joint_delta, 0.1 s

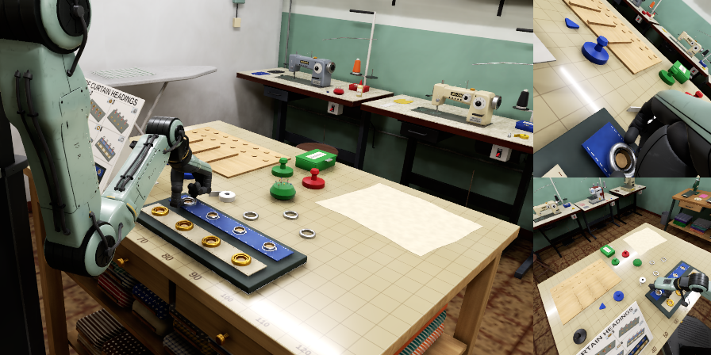R joints -86 2 116 -6 -82 9, 117 492 30, 0 0 -100, 24 97 0, 25, tips 22 25 128, 22 87 131, 8 53 89, -14 48 79. Torso joints 704. Base. Camera 540 -622 595, -18 91 -37, 97 22 7

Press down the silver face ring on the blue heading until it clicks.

R499500502499498501493t500505500i501495500m500500500r500500501 B500500500
